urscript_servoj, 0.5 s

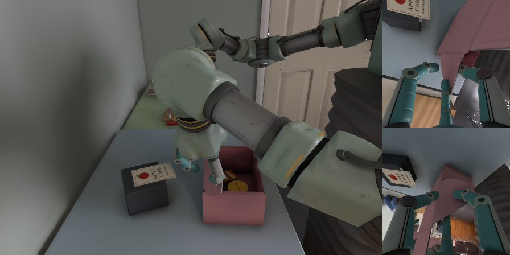R joints 63 38 -49 93 129 -119 -85, 520 -166 197, -6 41 -91, -99 8 10, 34, tips 0 -25 147, 23 10 147, -22 13 146. L joints 68 29 -56 83 -131 119 -115, 541 116 197, -12 -40 -91, -52 -75 40, 35, tips 0 25 146, 22 -12 146, -21 -15 146. Torso joints 416. Base. Camera 553 559 509, 4 -90 -44, -100 -2 -5
servoj([1.0912, 0.6601, -0.8627, 1.6267, 2.2440, -2.0855, -1.4875]) # right
rq_move(194) # right
set_thumb([0.000, -0.025, 0.147]) # right
set_index([0.023, 0.010, 0.147]) # right
set_middle([-0.022, 0.013, 0.146]) # right
servoj([1.1902, 0.5145, -0.9718, 1.4480, -2.2950, 2.0851, -2.0046]) # left
rq_move(193) # left
set_thumb([0.000, 0.025, 0.146]) # left
set_index([0.022, -0.012, 0.146]) # left
set_middle([-0.021, -0.015, 0.146]) # left
set_torso([0.416])
set_base([0.000, 0.000, 0.0000])

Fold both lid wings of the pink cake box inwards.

servoj([1.0328, 0.7522, -0.9277, 2.0116, 1.8756, -1.7829, -0.5299]) # right
set_index([0.021, 0.014, 0.147]) # right
set_middle([-0.022, 0.012, 0.146]) # right
servoj([0.9484, 0.5181, -0.7359, 1.8773, -2.5952, 2.0687, -0.9326]) # left
rq_move(194) # left
set_thumb([0.000, 0.025, 0.147]) # left
set_middle([-0.022, -0.011, 0.147]) # left
set_base([0.000, 0.000, -0.0001])
